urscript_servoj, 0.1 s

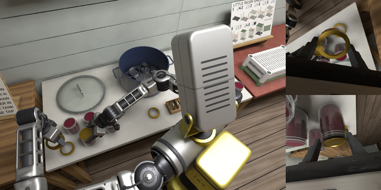R joints 79 -14 -98 72 -122 49 -142, 428 268 106, 32 54 -77, -87 50 -1, 64. L joints 98 71 -89 94 -87 99 140, 435 403 219, 0 0 -100, 89 46 0, 73. Torso joints 352. Base. Camera -9 299 931, 43 -39 -81, -66 -75 2
servoj([1.3835, -0.2510, -1.7058, 1.2529, -2.1263, 0.8496, -2.4856]) # right
rq_move(107) # right
servoj([1.7186, 1.2345, -1.5571, 1.6343, -1.5116, 1.7202, 2.4507]) # left
rq_move(86) # left
set_torso([0.352])
set_base([0.000, 0.000, 0.0000])

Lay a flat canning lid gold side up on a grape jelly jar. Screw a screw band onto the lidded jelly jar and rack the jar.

servoj([1.3744, -0.2521, -1.7133, 1.2455, -2.1337, 0.8403, -2.4852]) # right
rq_move(115) # right
rq_move(104) # left
set_base([0.000, 0.000, -0.0003])
